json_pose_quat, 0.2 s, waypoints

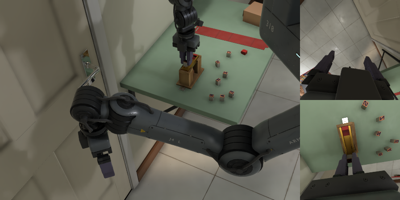R 169 -473 917, 0 0 -100, -70 71 0, 17. L 564 -14 1054, 0 0 -100, 0 -100 0, 94. Base. Camera 518 544 1806, -12 -69 -72, -96 26 -9
{"right": {"position": [0.169, -0.473, 0.917], "rotation": [0.002, 0.379, -0.925, 0.001], "gripper": 0.017}, "left": {"position": [0.564, -0.014, 1.054], "rotation": [0.000, 1.000, 0.000, 0.000], "gripper": 0.094}, "base": [0.000, 0.000, 0.000]}

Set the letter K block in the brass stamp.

{"right": {"position": [0.168, -0.472, 0.912], "gripper": 0.000}}
